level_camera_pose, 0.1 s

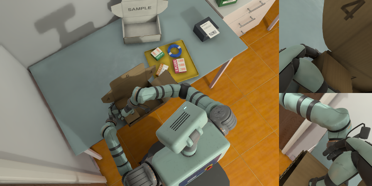R -100 1373 360, 1 100 -2, -85 0 -52, 54, tips 13 6 104, 18 73 105, 3 73 105. L -147 1417 443, 71 20 68, 68 -46 -57, 81, tips 13 8 103, 17 -82 106, 3 -89 105. Base. Camera 2256, -2 94 34, 100 2 0
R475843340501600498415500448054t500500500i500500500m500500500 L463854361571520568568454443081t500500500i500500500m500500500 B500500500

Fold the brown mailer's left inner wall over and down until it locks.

R473844339501600499417500444054 L463855361571520567568454442076t496498500i499504501
